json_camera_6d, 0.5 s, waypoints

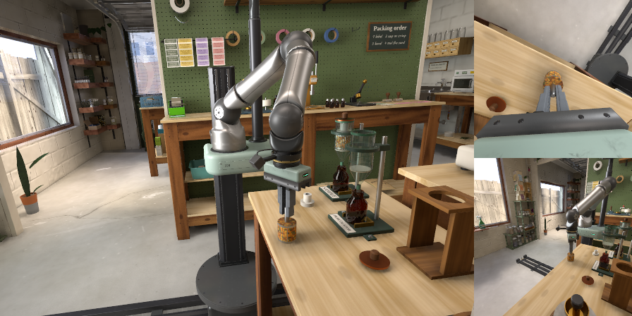R 123 130 660, 5 96 27, -61 -18 77, 11. Base. Camera 394, -5 -96 -27
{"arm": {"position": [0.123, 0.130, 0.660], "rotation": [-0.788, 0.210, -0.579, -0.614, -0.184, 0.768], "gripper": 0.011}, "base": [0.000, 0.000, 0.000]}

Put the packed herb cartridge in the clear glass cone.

{"arm": {"position": [0.123, 0.093, 0.650], "rotation": [-0.788, 0.211, -0.579, -0.614, -0.184, 0.768], "gripper": 0.000}, "base": [0.000, 0.000, 0.000]}
